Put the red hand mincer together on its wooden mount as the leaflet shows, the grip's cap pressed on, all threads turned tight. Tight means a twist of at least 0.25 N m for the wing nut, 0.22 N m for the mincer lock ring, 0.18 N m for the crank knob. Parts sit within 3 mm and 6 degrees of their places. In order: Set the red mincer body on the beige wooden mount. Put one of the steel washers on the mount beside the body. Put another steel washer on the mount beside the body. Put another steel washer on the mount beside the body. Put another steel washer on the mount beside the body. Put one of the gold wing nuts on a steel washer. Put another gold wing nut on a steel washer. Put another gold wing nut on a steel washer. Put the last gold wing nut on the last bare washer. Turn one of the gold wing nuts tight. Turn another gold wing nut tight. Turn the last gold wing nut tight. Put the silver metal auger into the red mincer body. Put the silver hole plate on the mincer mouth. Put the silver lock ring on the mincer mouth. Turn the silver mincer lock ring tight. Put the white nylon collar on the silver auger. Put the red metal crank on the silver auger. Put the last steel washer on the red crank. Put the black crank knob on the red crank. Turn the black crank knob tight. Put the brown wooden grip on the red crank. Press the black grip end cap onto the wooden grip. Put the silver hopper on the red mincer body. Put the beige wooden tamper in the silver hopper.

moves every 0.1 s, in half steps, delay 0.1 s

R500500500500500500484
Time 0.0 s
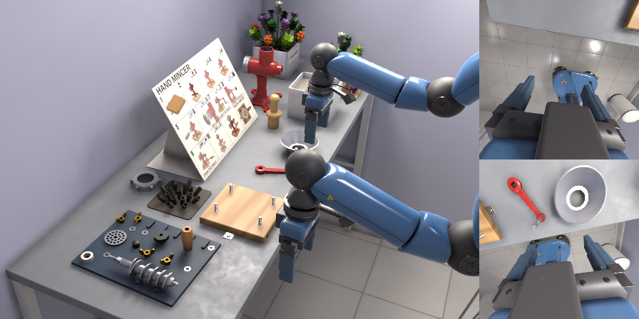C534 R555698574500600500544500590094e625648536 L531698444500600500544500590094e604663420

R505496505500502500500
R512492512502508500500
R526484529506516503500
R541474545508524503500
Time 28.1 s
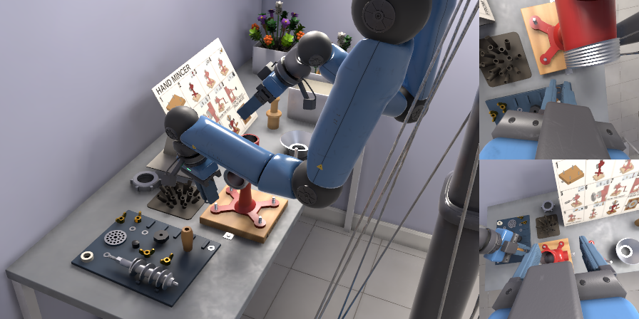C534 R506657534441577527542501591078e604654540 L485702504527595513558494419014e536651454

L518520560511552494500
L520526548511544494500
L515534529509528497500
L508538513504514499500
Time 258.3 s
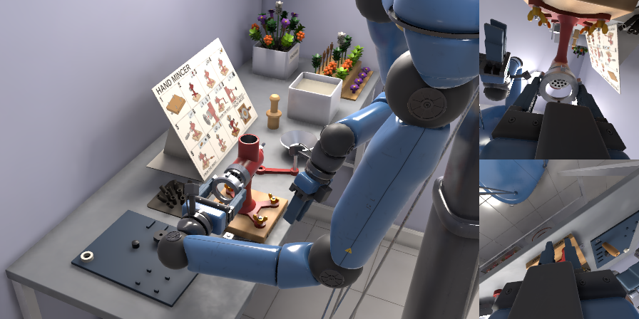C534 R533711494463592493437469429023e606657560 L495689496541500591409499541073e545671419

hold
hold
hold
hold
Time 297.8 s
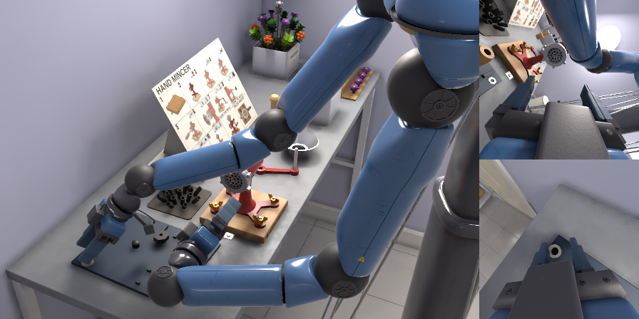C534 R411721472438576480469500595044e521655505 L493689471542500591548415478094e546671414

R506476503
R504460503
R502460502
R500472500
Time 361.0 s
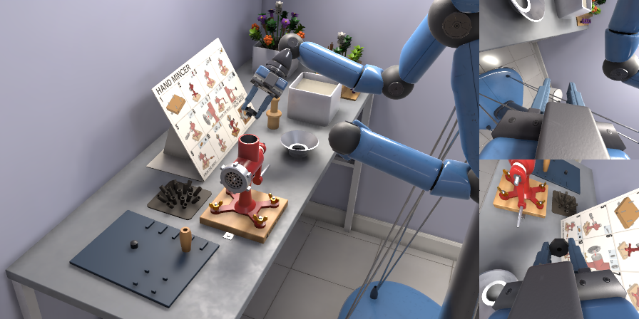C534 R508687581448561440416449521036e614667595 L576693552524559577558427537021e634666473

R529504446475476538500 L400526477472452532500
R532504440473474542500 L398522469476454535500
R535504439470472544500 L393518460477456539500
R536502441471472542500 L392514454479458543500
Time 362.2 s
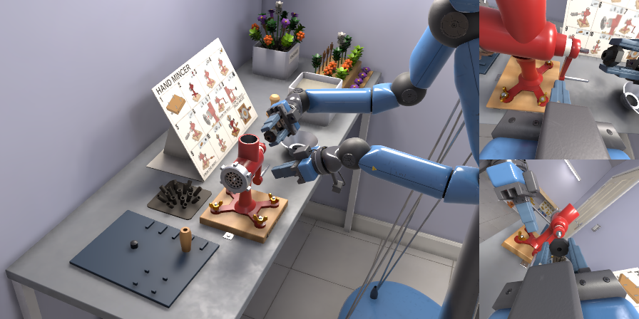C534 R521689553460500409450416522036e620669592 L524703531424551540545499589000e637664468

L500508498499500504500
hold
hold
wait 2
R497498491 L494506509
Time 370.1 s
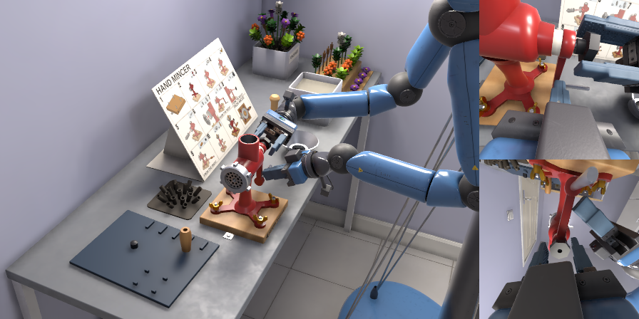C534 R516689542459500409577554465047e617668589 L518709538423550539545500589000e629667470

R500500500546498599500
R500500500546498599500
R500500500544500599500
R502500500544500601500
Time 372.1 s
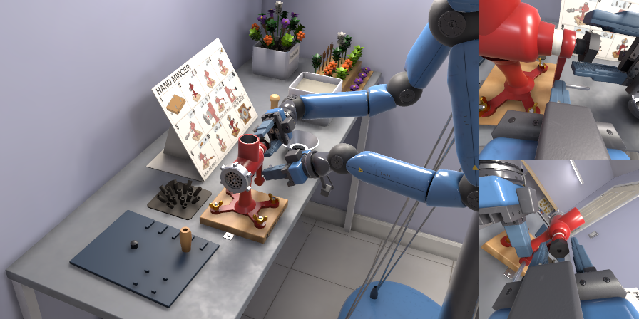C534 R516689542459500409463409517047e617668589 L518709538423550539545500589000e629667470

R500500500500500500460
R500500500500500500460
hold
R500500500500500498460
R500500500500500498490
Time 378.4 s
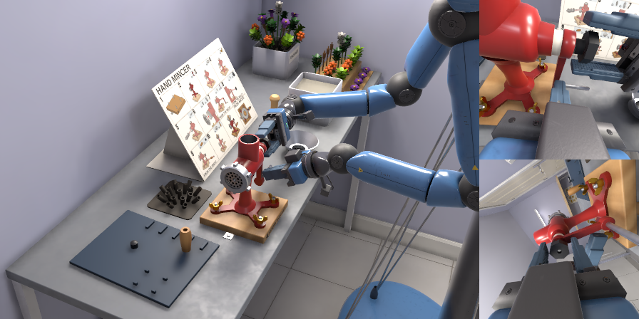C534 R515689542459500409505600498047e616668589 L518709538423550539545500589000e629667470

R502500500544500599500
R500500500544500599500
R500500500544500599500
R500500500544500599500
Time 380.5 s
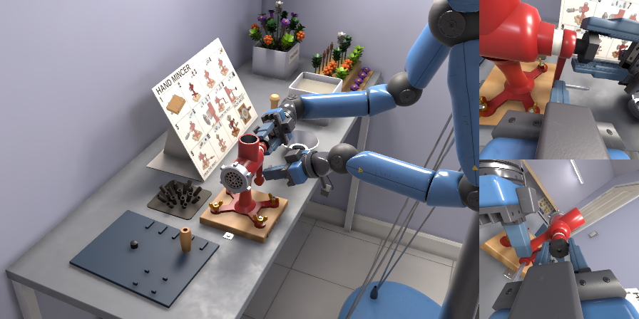C534 R515689542459501409463409516037e617668589 L518709538423550539545500589000e629667470

R500500500497500493490
R500500500481500458500
R500500500463500421500
R500500500457500404500
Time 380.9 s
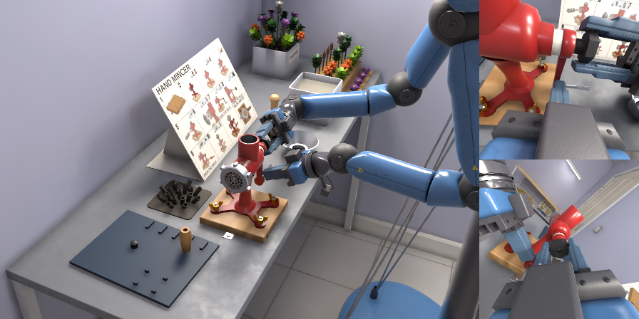C534 R515689542459500409444421525037e617668589 L518709538423550539545500589000e629667470

R500498500456500401500
R500498500456500401500
R500498500456500401500
R500498500454500401500
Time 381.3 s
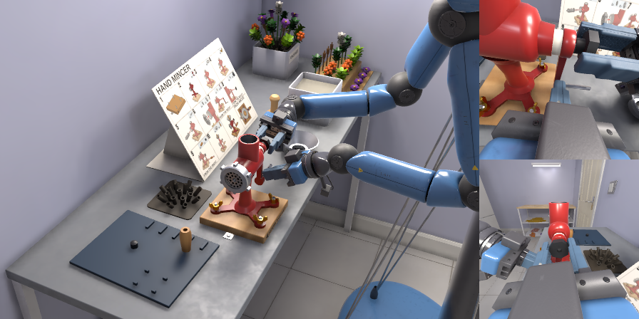C534 R515689542459501409409503541037e616668589 L518709538423550539545500589000e629667470

R500498500456502401500
R500498500456502401500
R500500500454500399500
R500500502456500401500
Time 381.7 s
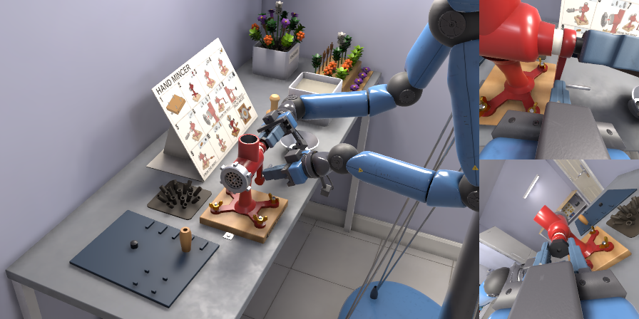C534 R516689541459500409434569530037e617668589 L518709538423550539545500589000e629667470

R500500502456502401500
R498500502456502399500
R498500502456500399500
R498500502456500401500
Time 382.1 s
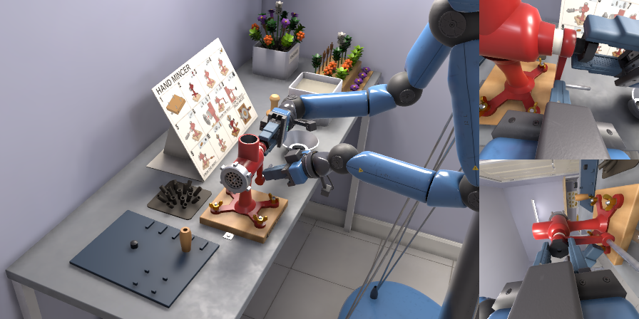C534 R516689541459500409512599495037e616668589 L518709538423550539545500589000e629667470

R498502502456502401500
R500502502456502399500
R500502502456500399500
R500502500456500401500
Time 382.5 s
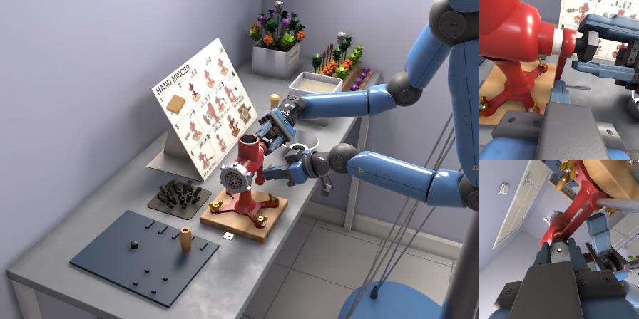C534 R515689541459500409569566469037e617668589 L518709538423550539545500589000e629667470

R500502500456500399500
R500502500456500399500
R500502500456500399500
R500502500456500401500
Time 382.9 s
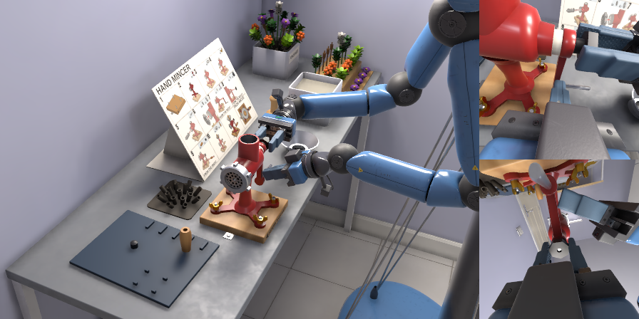C534 R515689542459500409589478460037e616668589 L518709538423550539545500589000e629667470

R500502500456500401500
R502502500456500399500
R502502500456500399500
R502502500456500401500
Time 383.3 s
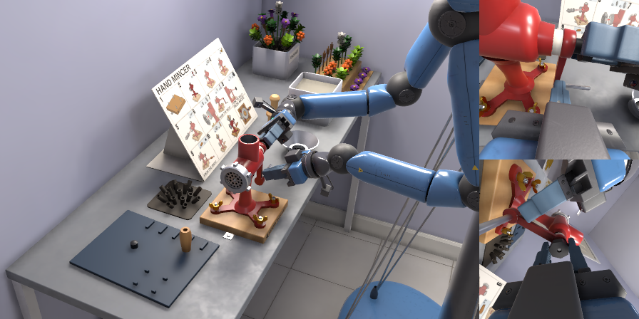C534 R515689542459500409545413480037e616668589 L518709538423550539545500589000e629667470

R502502500459500408500
R502500500475500443500
R500500500491500480500
hold
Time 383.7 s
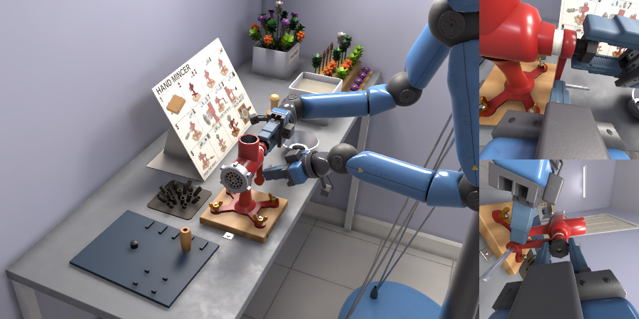C534 R515689542459500409503400499037e617668589 L518709538423550539545500589000e629667470

hold
R502500500500500500510
hold
hold
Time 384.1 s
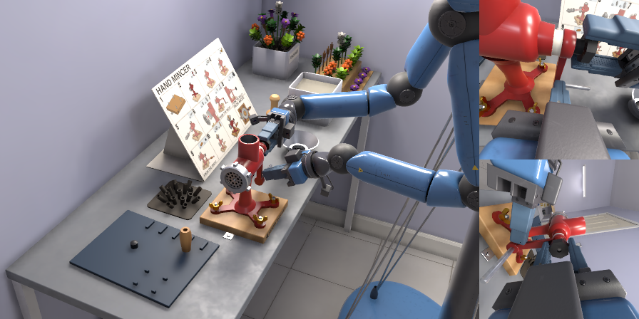C534 R515689542459500409502400499037e617668589 L518709538423550539545500589000e629667470

hold
hold
hold
R498498500511500522500
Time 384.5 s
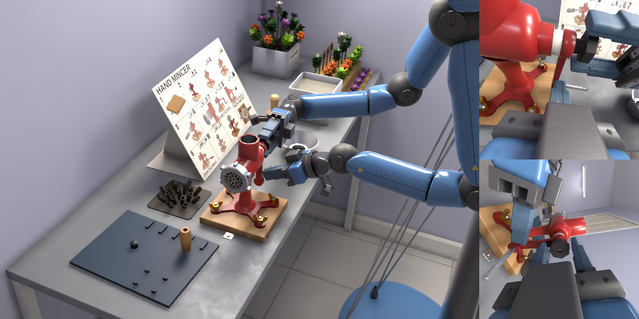C534 R516689542459500409502400499047e617668589 L518709538423550539545500589000e629667470

R498500500528500563500
R500500500540498590500
R500500500545500597500
R500498500544500599500
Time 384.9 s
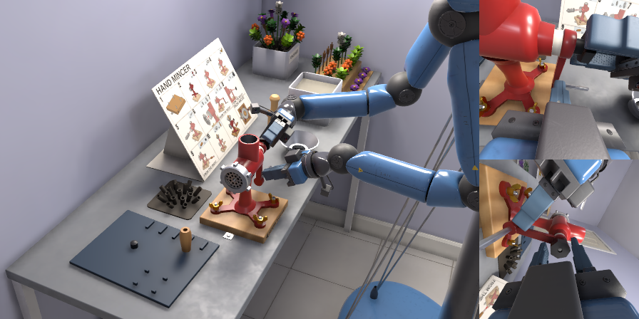C534 R515689542459500409557422474047e616668589 L518709538423550539545500589000e629667470

R502500498544500599500
R500500500544500599500
R500500500544500599500
R500498500546498601500
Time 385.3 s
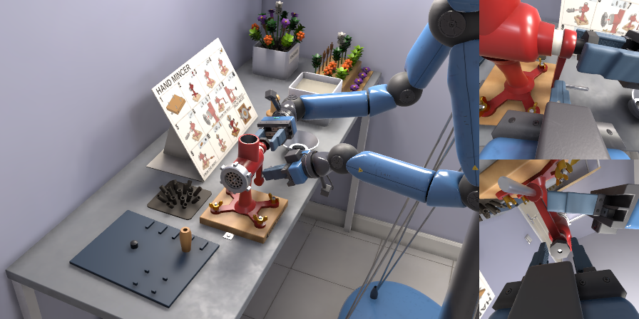C534 R515689542459500409591494459047e617668589 L518709538423550539545500589000e629667470

R500500500546498601500
R500500500544500599500
R500500500544500599500
R500498500544500599500
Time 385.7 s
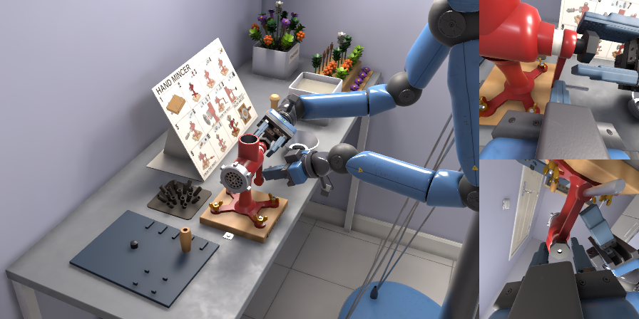C534 R515689541459500409571563468047e616668589 L518709538423550539545500589000e629667470

R500498500544500599500
R500500500544500599500
R500500500544498599500
R500500500544498599500
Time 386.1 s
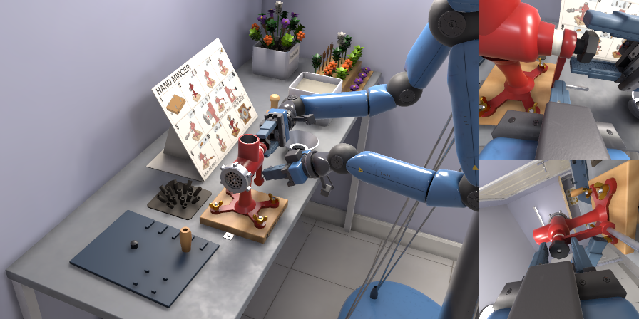C534 R515689541459500409506600498047e617668589 L518709538423550539545500589000e629667470

R500500500544500599500
R502500500544500599500
R502500500546500599500
R500498500546500599500
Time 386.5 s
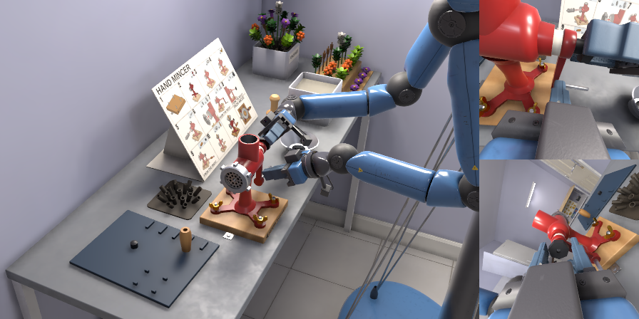C534 R515689542459500409437572529047e616668589 L518709538423550539545500589000e629667470

R500498500544500599500
R500500500544500601500
R500500500544500601500
R500500500544500599500
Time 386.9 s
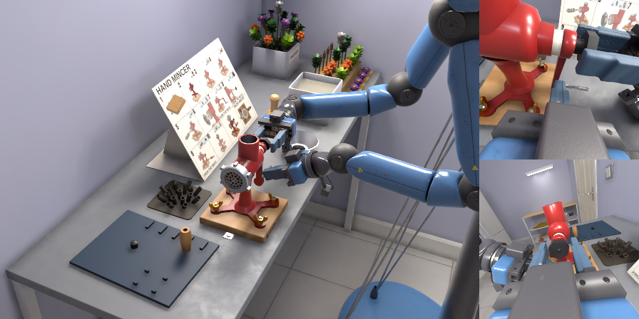C534 R515689542459500409409496541047e617668589 L518709538423550539545500589000e629667470

R500500500544500599500
R500500500546500599500
R500498500546500599500
R500500498534500577500
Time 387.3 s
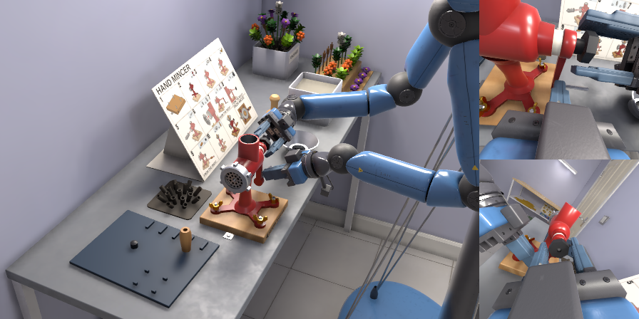C534 R515689542459501409449417523047e617668589 L518709538423550539545500589000e629667470

R500500500516500535500
R500500500505500509500
hold
R500498500500500500460
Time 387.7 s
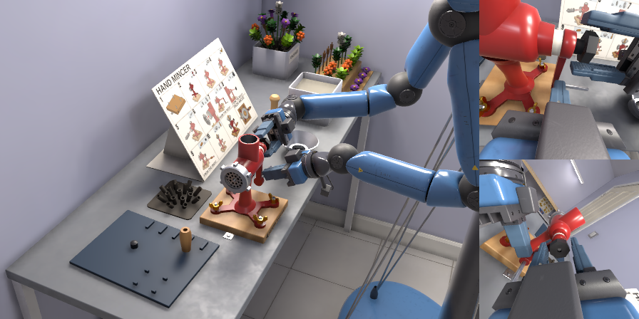C534 R515689541459500409463409516047e617668589 L518709538423550539545500589000e629667470

R500498500500500498460
R500500500500500498460
hold
hold
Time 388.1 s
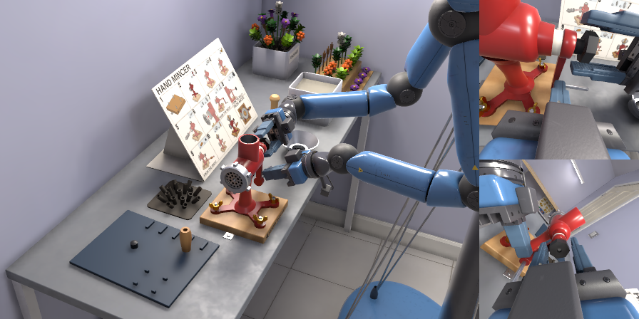C534 R515689541459501409462409516041e617668589 L518709538423550539545500589000e629667470

R500500500498500500463
hold
hold
R500500500489500478500
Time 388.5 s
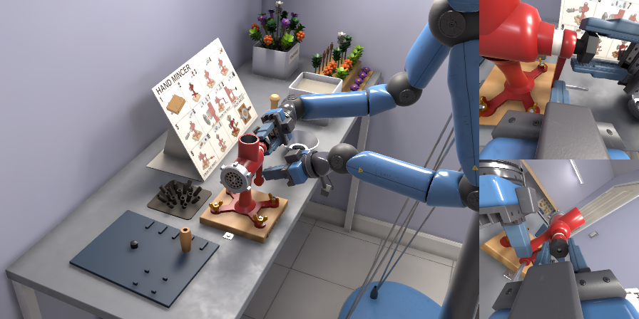C534 R515689541459500409462409517036e616668589 L518709538423550539545500589000e629667470

R500500500472500439500
R500498500460500410500
R500498500456500401500
R500498500454500401500
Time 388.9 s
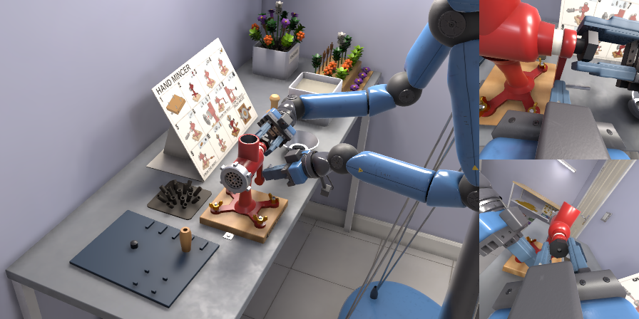C534 R515689541459501409419453536036e616668589 L518709538423550539545500589000e629667470

R500498500456502401500
R500498500456502401500
R500498500456502401500
R500498500456502401500
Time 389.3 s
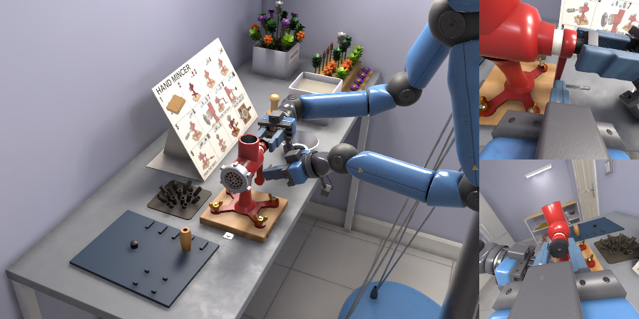C534 R515689541459501409411524540036e616668589 L518709538423550539545500589000e629667470

R498498500456502401500
R498500502456502401500
R500500500456502399500
R498500500456502399500
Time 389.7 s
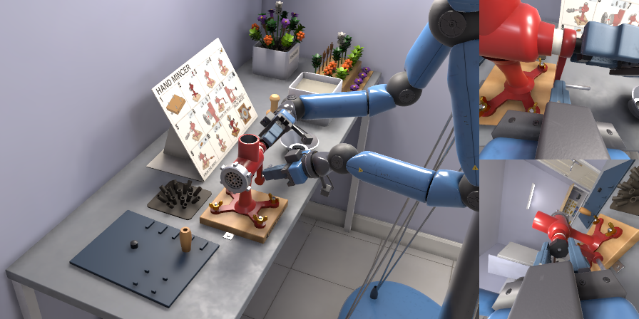C534 R515689541459500409465592516036e616668589 L518709538423550539545500589000e629667470

R498500502456500399500
R498500502456500401500
R498502502456502401500
R498502502456502399500
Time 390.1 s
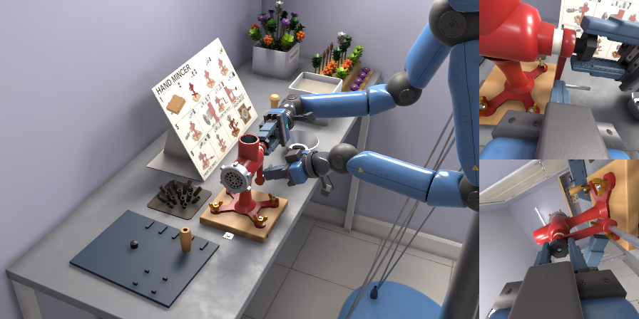C534 R515689541459500409538591483036e616668589 L518709538423550539545500589000e629667470

R498502500456500399500
R500502500456500399500
R500502500456500399500
R500502500456500399500
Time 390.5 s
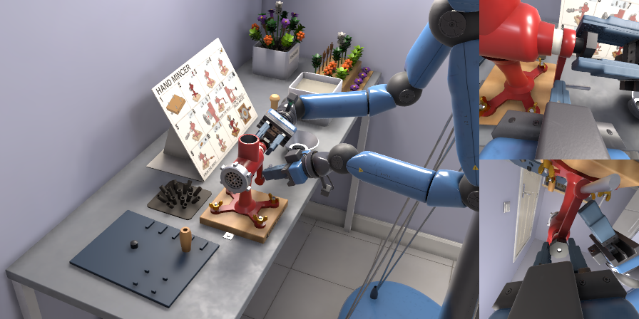C534 R515689541459500409587529461036e616668589 L518709538423550539545500589000e629667470

R500502500456500401500
R500502500456500401500
R500502500456500399500
R500502500456500399500
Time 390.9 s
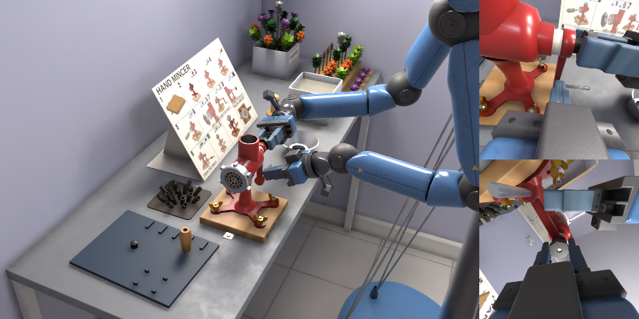C534 R515689541459500409583458463036e616668589 L518709538423550539545500589000e629667470

R502502500456500401500
R502502500456500401500
R500502498456500401500
R500502498466500423500
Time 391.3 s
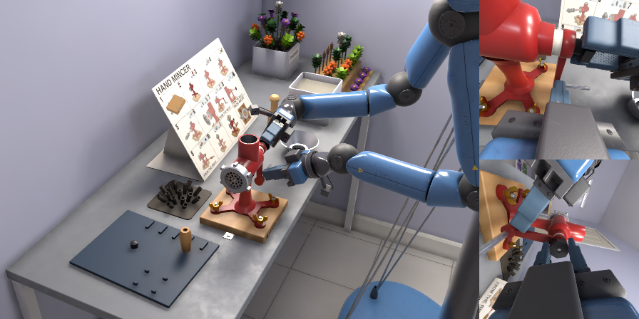C534 R515689541459500409519402491036e616668589 L518709538423550539545500589000e629667470

R502500500484500463500
hold
hold
hold
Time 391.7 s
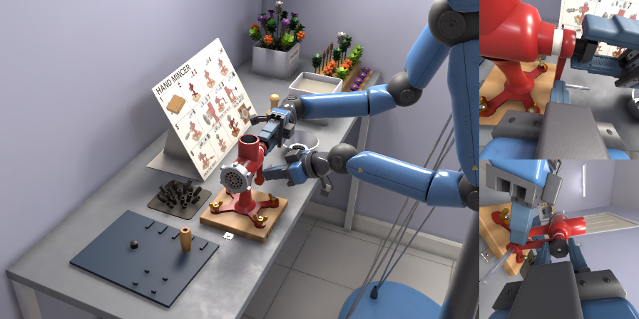C534 R515689541458500409502400499036e617668589 L518709538423550539545500589000e629667470

R500500500500498500511
hold
hold
hold
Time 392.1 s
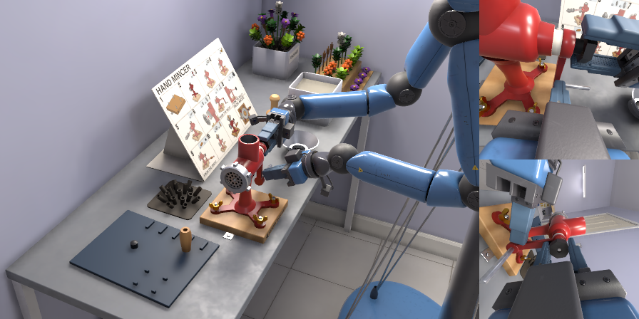C534 R515689541459500409502400499036e616668589 L518709538423550539545500589000e629667470

hold
hold
R500500500511500522500
R500500500528500563500
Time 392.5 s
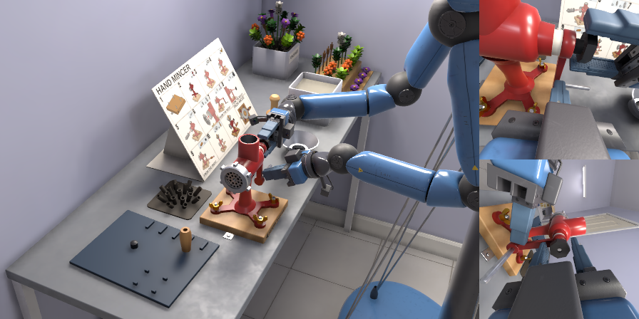C534 R515689541459500409505400497047e616668589 L518709538423550539545500589000e629667470

R500498498540500590500
R500498498543500596500
R502500500544500599500
R502500500544500599500
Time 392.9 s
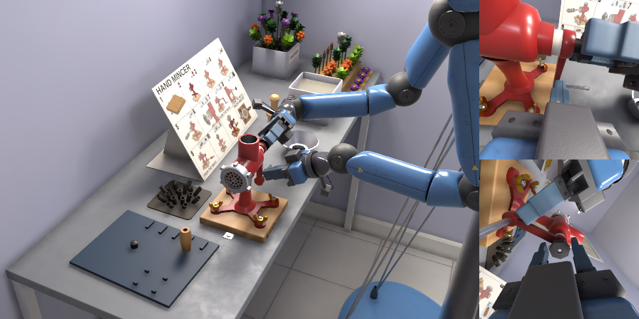C534 R515689541459500409570437468047e616668589 L518709538423550539545500589000e629667470

R500500500544500599500
R500500500544500599500
R500498500544500599500
R500498500544498599500
